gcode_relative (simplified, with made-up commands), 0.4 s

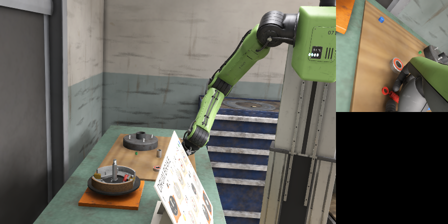R 122 -484 827, -17 3 -98, -17 -99 0, 9, tips 17 29 107, 18 64 107, 6 44 74, -10 40 66. Base. Camera 1293 -44 1380, -90 -37 -22, -40 92 6

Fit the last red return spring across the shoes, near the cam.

G91 G1 X0.0 Y0.0 Z0.0 A0.0 B0.0 C0.0 S0.8
M100 (thumb) 0.0 5.1 0.0
M100 (index) 0.8 -7.5 -0.2
